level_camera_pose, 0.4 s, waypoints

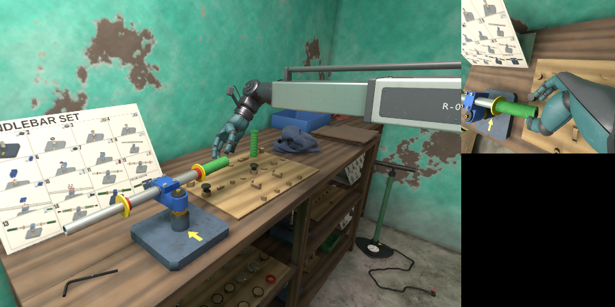R -22 294 780, -14 51 -85, -59 64 49, 44, tips 15 18 122, 24 76 123, 6 77 123, -9 31 78, -18 32 70. Base. Camera 433, 1 36 93, 100 -2 0
R495574445486551415441564549044t500500500i500500500m500500500r500500500l500500500 B500500500

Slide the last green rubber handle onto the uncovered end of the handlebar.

R499563442485551415441564549044
